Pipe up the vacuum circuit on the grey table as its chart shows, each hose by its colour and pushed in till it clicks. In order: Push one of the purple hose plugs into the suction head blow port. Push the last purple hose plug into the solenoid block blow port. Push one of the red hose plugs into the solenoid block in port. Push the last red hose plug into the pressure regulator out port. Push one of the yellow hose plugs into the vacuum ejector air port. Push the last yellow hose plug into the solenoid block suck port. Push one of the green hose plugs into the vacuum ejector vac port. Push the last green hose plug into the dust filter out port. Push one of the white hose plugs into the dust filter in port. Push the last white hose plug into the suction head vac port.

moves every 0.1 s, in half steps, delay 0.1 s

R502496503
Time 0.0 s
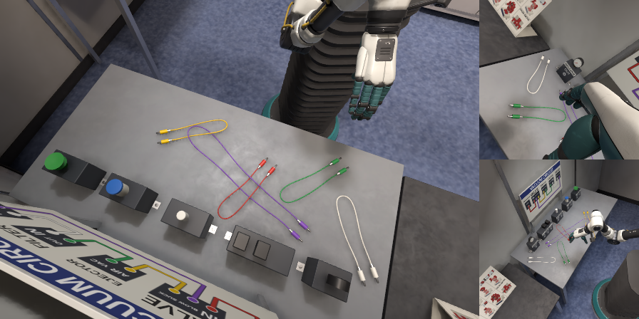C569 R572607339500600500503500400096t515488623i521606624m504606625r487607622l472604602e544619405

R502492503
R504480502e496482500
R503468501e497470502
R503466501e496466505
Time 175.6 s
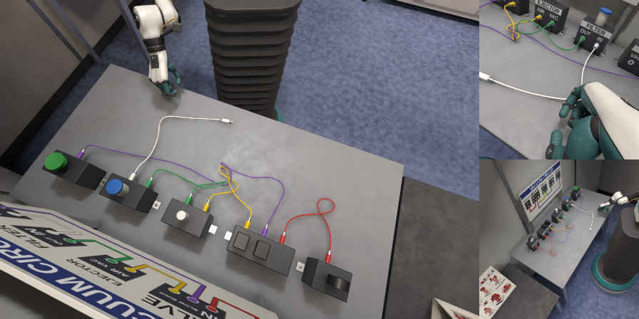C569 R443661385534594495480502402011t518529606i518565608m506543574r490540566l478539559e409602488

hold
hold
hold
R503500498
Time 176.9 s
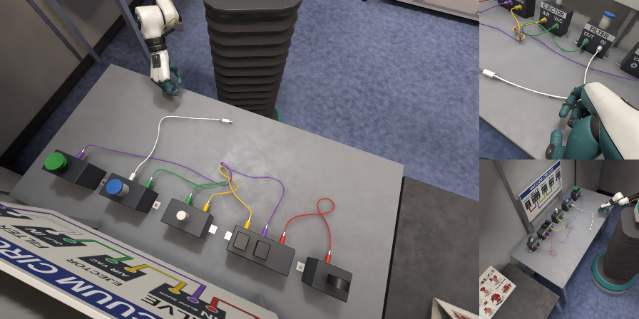C569 R444662386534594494482500402011t518529606i518565608m506543574r490540566l478539559e411601488

B531541500
B535546500
B536547500
B533543500
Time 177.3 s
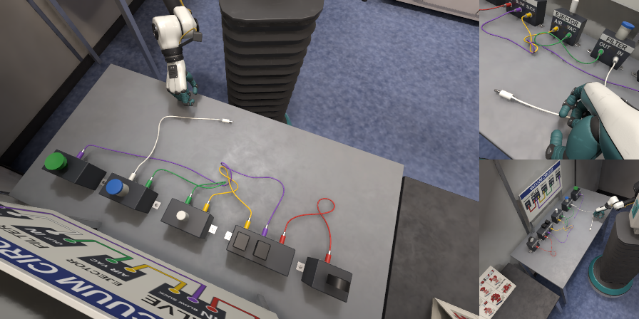C569 R462661373533594494482500402011t518529606i518565608m506543574r490540566l478539559e429603476

B528535500
B520525499
B511513499
hold
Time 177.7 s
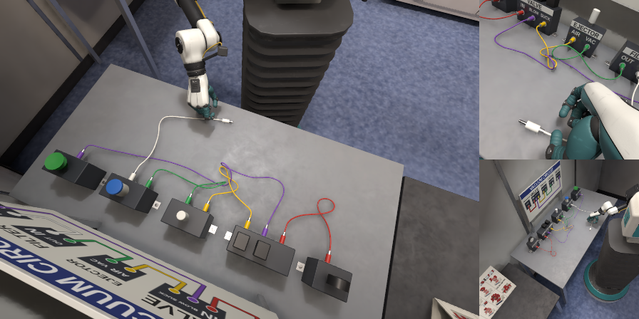C569 R478662361533594494482500402011t518529606i518565608m506543574r490540566l478539559e443601465

hold
hold
hold
hold
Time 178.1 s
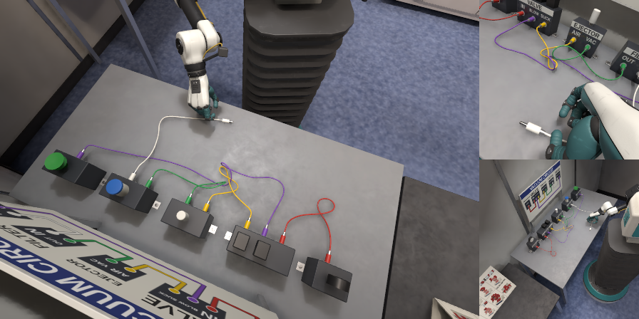C569 R477662361534594494482500402011t518529606i518565608m506543574r490540566l478539559e444601464

hold
hold
hold
R503502498t500499500i500501500
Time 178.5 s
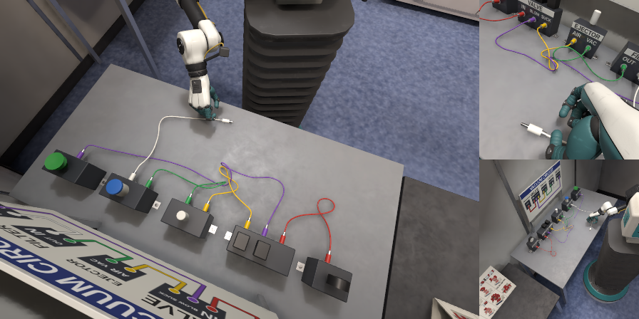C569 R478661361533594494482500402011t518529606i518565608m506543574r490540566l478539559e445601464

R514516496t499498500i499502500
R528534492
R537548491
R540554491
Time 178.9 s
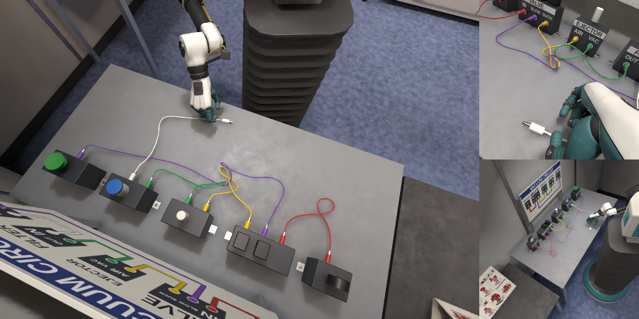C569 R480665361533594494482500402013t517527606i517567608m506543574r490540566l478539559e454608466

R527548494500500500500
R514538496
R503526498
R501518497
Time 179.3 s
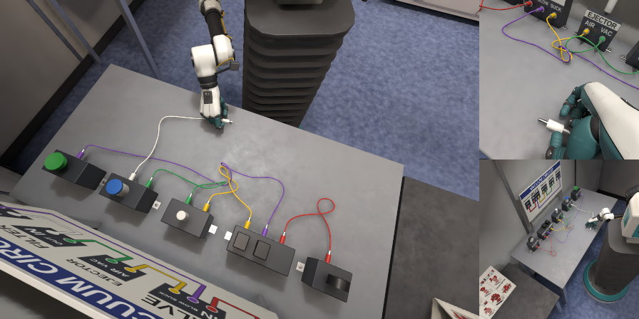C569 R485674360534594494482500402013t517527606i517567608m506543574r490540566l478539559e471619466

hold
R503502498
hold
Rt501500501
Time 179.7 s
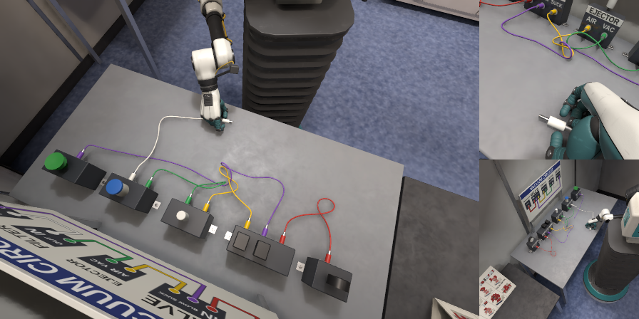C569 R485677360534594493482500402013t517527606i517567608m506543574r490540566l478539559e472619466

hold
Rt501504501i501495500
hold
Rt500504500i501495500
Ri500495500
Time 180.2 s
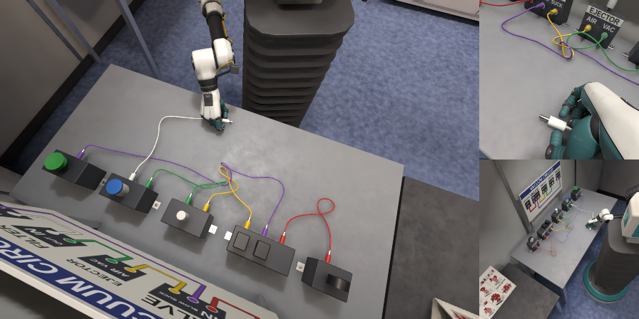C569 R485677360534594494482500402009t518529606i518564608m506543574r490540566l478539559e472619466

Rt499502500i500495500
Rt499498500i500495500
Rt500496500i501495500
Rt500501500i500498499
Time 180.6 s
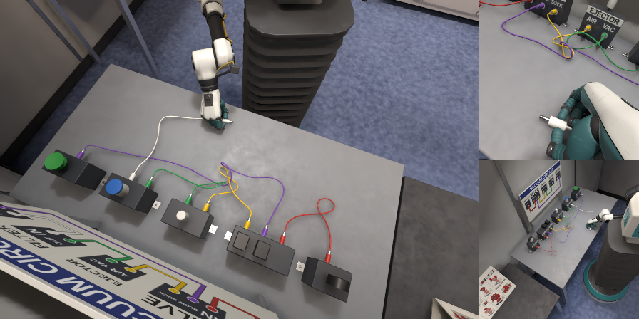C569 R485677359534594493482500402004t518531606i518559608m506543574r490540566l478539559e473619466

Rt501508498i501495497m500500498r500501498l501501498
Rt501514495i501492495m500500497r500500497
R502494499t501513494i502491494m500500497l501501497
R501484497t501510495i502492495m500500497r500500497
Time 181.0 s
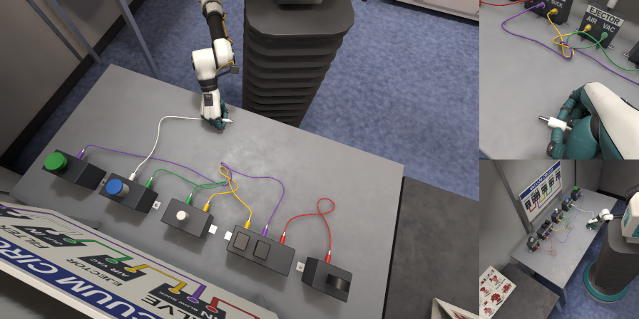C569 R485677360534594494482500402002t518533605i519556607m506543572r490540564l479540558e473619466

R500468496t500505498i501495497m500500497r500500497l500500498
R498452494500502500500t500502499i500497498m500500497r500500497l500500498
R480442484500512500500i500496498m500500497r500500497l500500498
R452438467501526497500m500500497r500500497l500501498
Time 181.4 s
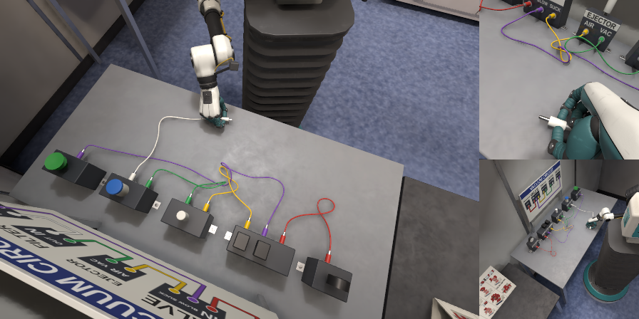C569 R485672359534594493481500402001t518534606i518558607m507543569r491540561l479540555e469618466

R422442450501538497500m500500497l500501498
R406450439501546497500m500500497r500501498l500501498
R397460436501550497500t500504498i501494497m500501498l500501498
R393472438500552496500t500505497i501493496m500501498r499501499
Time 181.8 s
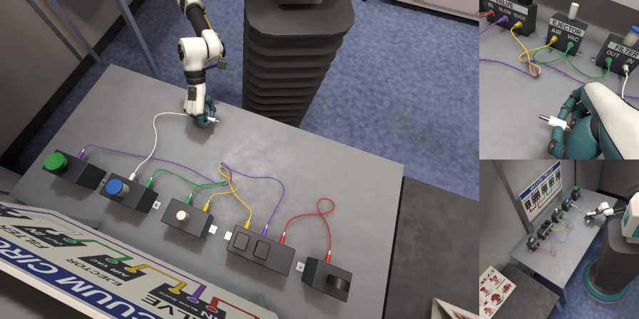C569 R472661351533593486460501408002t518534606i518558607m507543565r491540558l479541553e449610459

R388480441498554497500t501506496i502491495m500501499r499501499
R387490447498556497500t501508496m500501499
R383496452499558498500t501509495i502490494r500501499
R381498456498560497500i502489494r500501499
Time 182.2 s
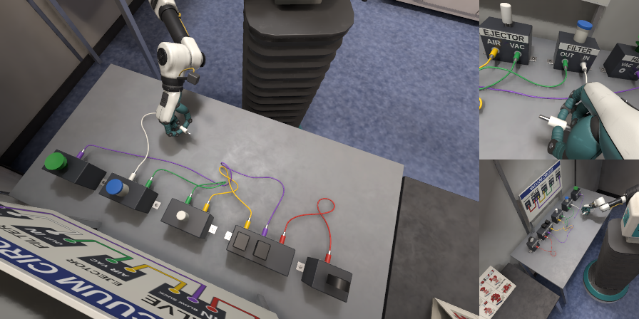C569 R450657339529592475431502428002t518534605i519557607m507545563r490541557l478542551e433599447

R379500459498560497500t501512495i502487494
R379500464498560497500r500501499
R377500468496562498500
R377502472497564499500
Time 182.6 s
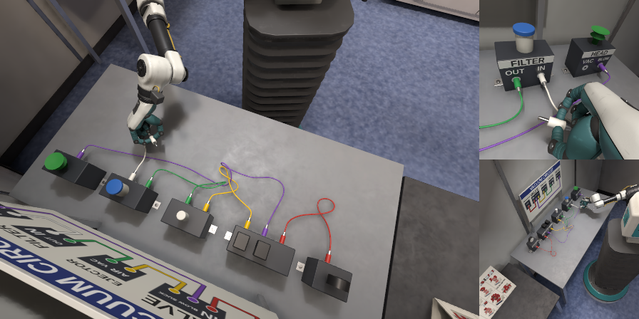C569 R426657330520591464409504459002t518534606i521556608m507545563r490542556l478542551e431600438

R379510478497566499500t502513493
R382524483496566498500
R391540490496564498500
R406550494497558499500
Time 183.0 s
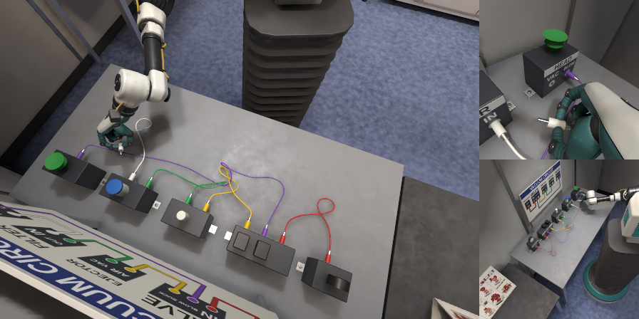C569 R402658325504590456400504501002t517534607i522556608m507545563r490543556l478542551e436608426

R430550498498546501500
R450540499498536501500
R471526500498522501500
hold
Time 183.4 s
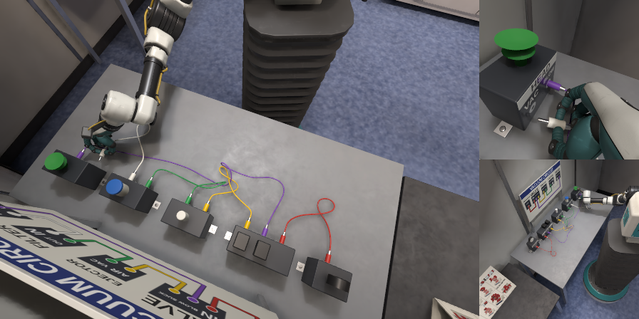C569 R385667324490589456406505532002t517534607i522556608m507545563r490543556l478542551e445615412

Rt503511494i499490494
Rt503507496i498493496
Rt503506497i498495497
R503498501
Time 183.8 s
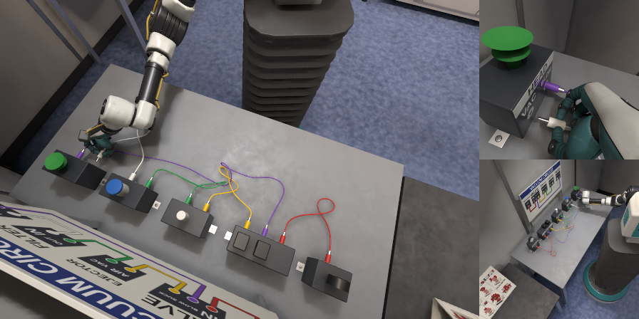C569 R383669324488589456407505536002t518534607i520556608m507545563r490543556l478542551e446616410

Ri501495498
hold
R504496502
hold
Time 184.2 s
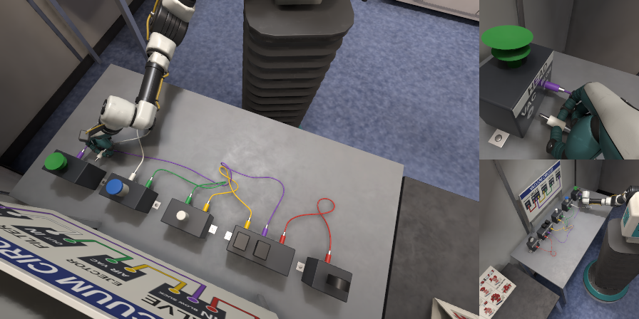C569 R383669324488589456407505536002t520534606i519557608m507545563r490543556l478542551e446616410

hold
hold
R499494498508498497500
R497492495516496495500
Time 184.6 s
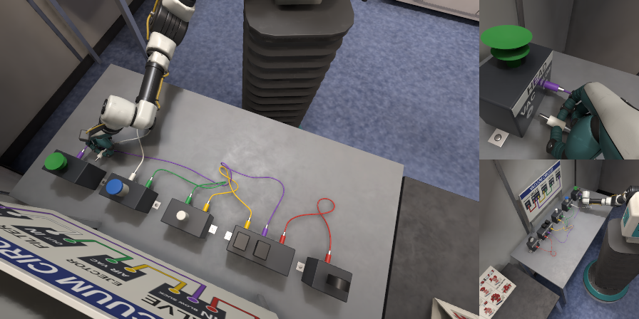C569 R383669324488589456407505536002t520534606i519557608m507545563r490543556l478542551e446616410

R496490491521494491500
R499492491519494493500
R499494491513496494500
R498496494506498498500t500506497i501494497
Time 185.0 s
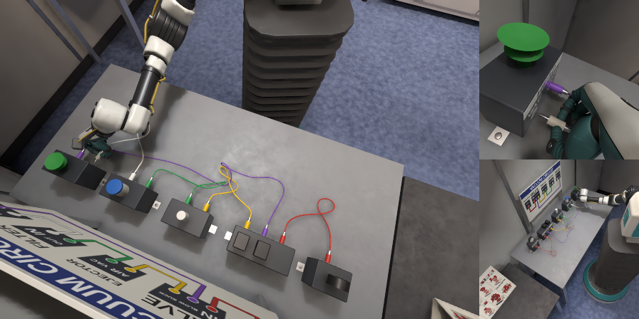C569 R383668323494594467406505533002t520534606i519557608m507545563r490543556l478542551e446614404

R498496494
R498494494
R498494494
R500496496
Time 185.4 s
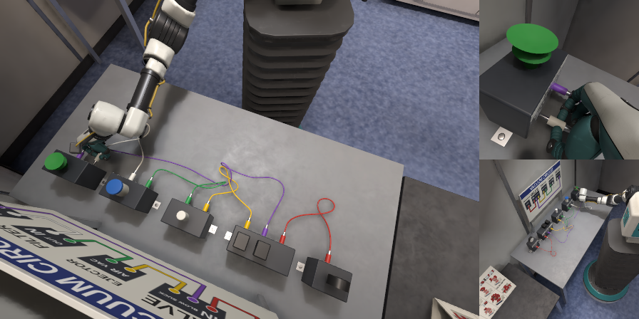C569 R382668321494595468406505533002t520534606i519557608m507545563r490543556l478542551e447614400

R500496493
R500496493
hold
R501496497t500506497i501493496
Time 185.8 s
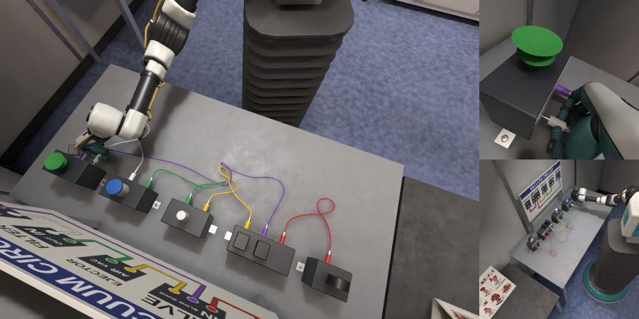C569 R382668320494595468406505533002t519534606i519557608m507545563r490543556l478542551e448614398

Rt500507496i501492495
Rt500509496i502491495
Rt501510495i502490494
R502496496t502517491i504484490m500500501r500500501
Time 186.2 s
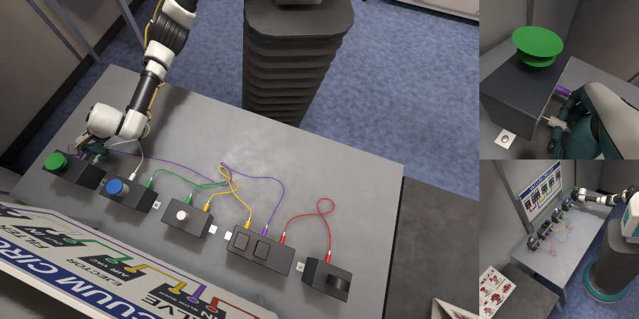C569 R381668320494595468406505533002t518534606i519557608m507545563r490543556l478542551e448614398

R503496493500502500500t503524484i505478483
R503494491500504500500t503524484i505477483
R503494486500504500500t503525484r500501499
R501494483500504500500m500500499
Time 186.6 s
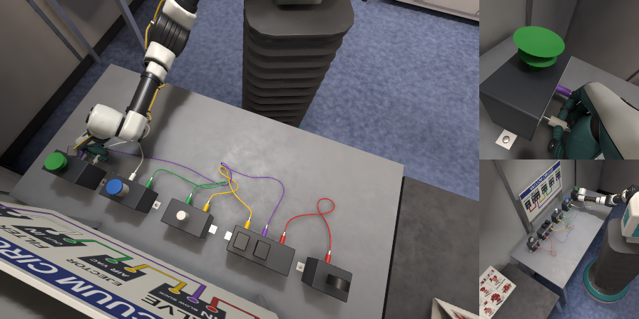C569 R381668319494595469406505535001t518535605i519557608m507545563r490543557l478542551e449613396

R499492479i506476482
R500492481
R500492478
R500492474
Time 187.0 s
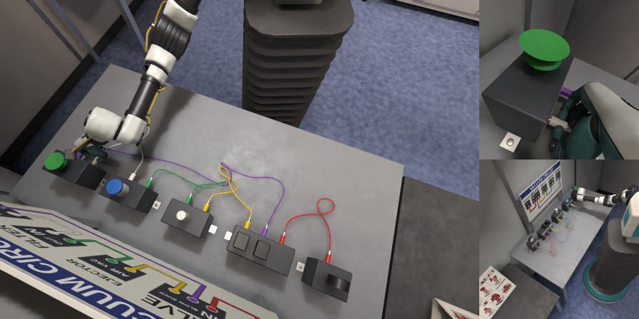C569 R381668318493595470407505537000t517536606i518557608m507545563r490543556l478542551e450613393

R500492471
R501492468
hold
R502494484498498501500
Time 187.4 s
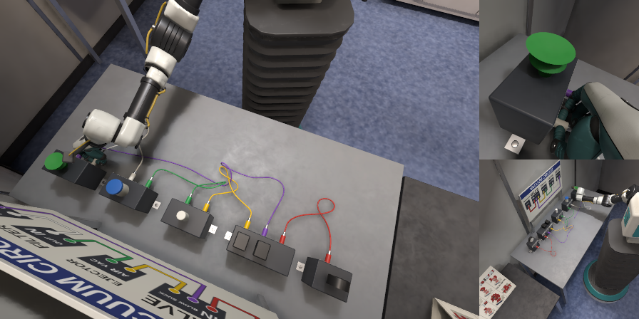C569 R380668316493595470407505537000t515536605i518557608m507545563r490543556l478542551e451612389

R499496498
R499498506
R502498511
R504498509
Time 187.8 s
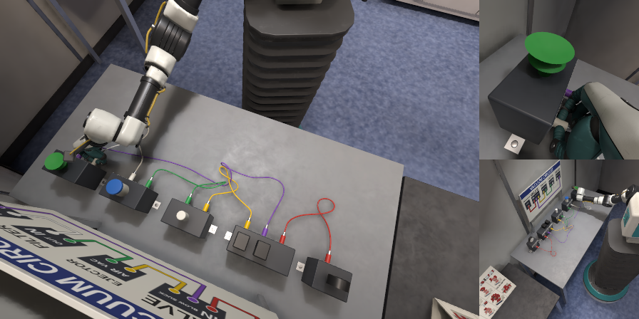C569 R380668316493595468407505536000t517536606i518557608m507545563r490543556l478542551e451612391

R505498508
Rt503522486i505478484
Rt503524483i506476481
hold
Rt502519488i504481487
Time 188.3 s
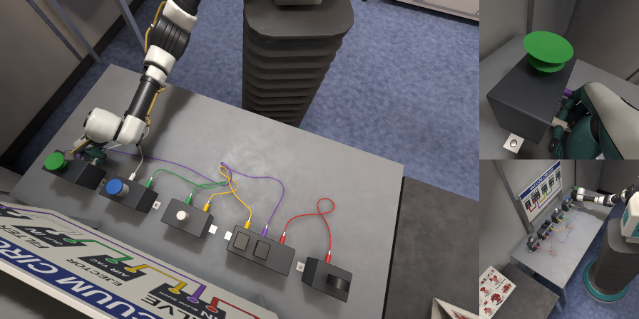C569 R381668317493595468407505536000t517536606i518557608m507545563r490543556l478542551e450613393

R502496503t501507497i502493497
R502496499t500499500i500501500
R502496499t500497500i499503500
Rt500495500i499505500
R501496502t499490501i498511499m500499505r500498504l500498504
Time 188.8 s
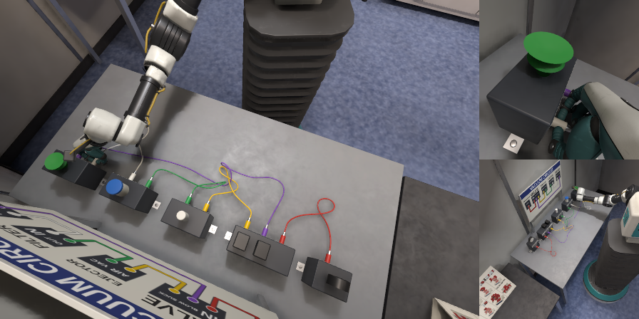C569 R381668317493595469407505536003t517534606i519559609m507545563r490543556l478542551e450612392

R501492502t500490502i499509499m500498507r500499503l500499503
R504480509t500496500i499505499m500499508r500498507l500498506
R509464521m500500506r500499504
R516444540t500502499m500500505r500500504l501499504
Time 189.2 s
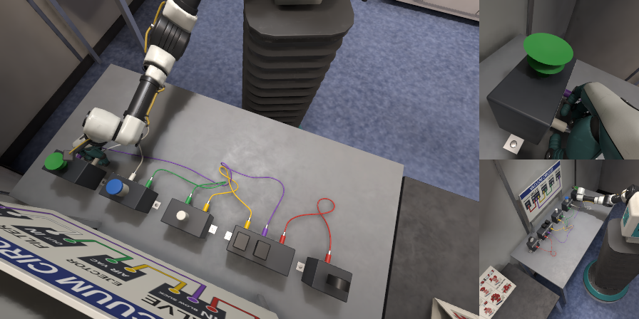C569 R381667317493595469407505536017t517524607i517569608m507543569r490542560l478540555e450612393

R524430556r500500502
R532426572502500503500r500500502l501500502
R538428585504500507500
R541434585508500516500r500499502l500500501
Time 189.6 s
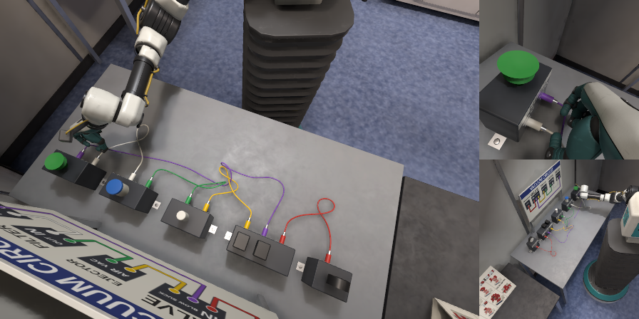C569 R384656327492595469407504536016t517525607i517569608m507543574r490541564l479539559e440610410

R538440578512500526500
R531454556513500527500
R521468536511500524500
R512482518508500516500
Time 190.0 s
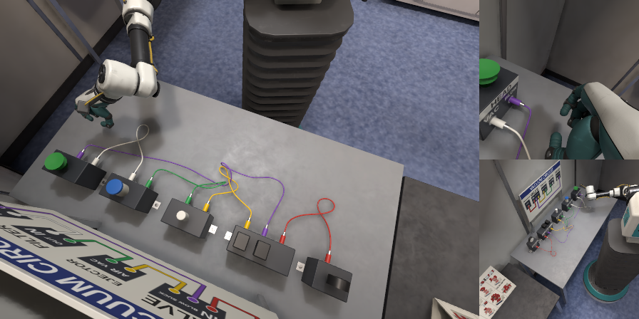C569 R390645342478594474408488536015t517526606i517569608m507543574r490540566l479539560e429599426

hold
hold
hold
hold
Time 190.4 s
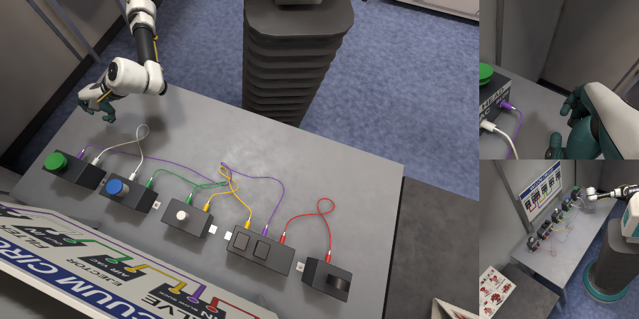C569 R391643344471593477409480536015t517526606i517569608m507543574r490540566l479539560e430600427

hold
hold
hold
hold
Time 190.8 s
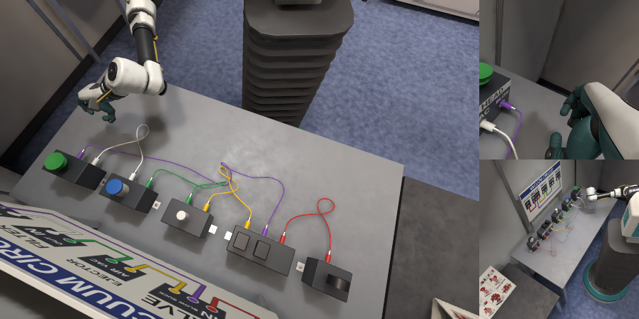C569 R391643344471593477409480536015t517526606i517569608m507543574r490540566l479539560e430600427

hold
hold
hold
hold
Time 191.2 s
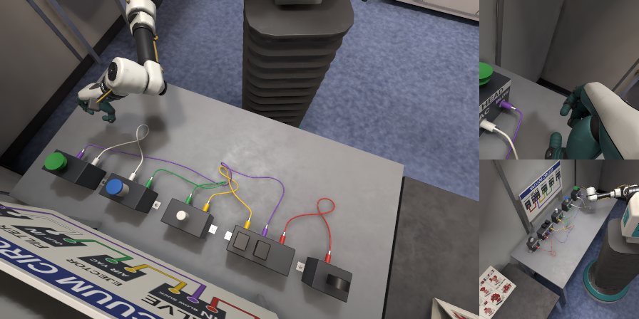C569 R391643344471593477409480536015t517526606i517569608m507543574r490540566l479539560e430600427

done
